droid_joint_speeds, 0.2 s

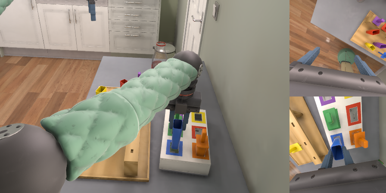R joints 117 38 -115 90 -69 82 -22, 857 -218 159, 0 0 -100, 92 -38 0, 30. L joints 131 65 -107 108 112 -104 43, 658 420 331, 0 0 -100, 0 -100 0, 110. Torso joints 582. Camera 576 -798 690, 23 80 -56, 97 -25 4

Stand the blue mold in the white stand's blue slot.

[-0.08, 0.01, -0.02, 0.04, -0.07, -0.08, 0.03, 0.74, 0.00, 0.00, 0.00, 0.00, 0.00, 0.00, 0.00, 0.00, 0.000]
